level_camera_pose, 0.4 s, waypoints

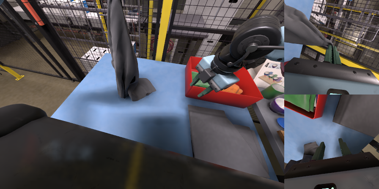R 227 303 245, -7 99 12, 36 14 -92, 45. L -75 35 426, -5 41 91, -3 -91 41, 3. Base. Head 14 54. Camera 501, 0 81 58, 100 0 0
R557576311493599512536514408045 L481509357495541591497409541003 B500500500 E500500

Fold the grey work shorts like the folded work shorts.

L481509356495541591497409540006
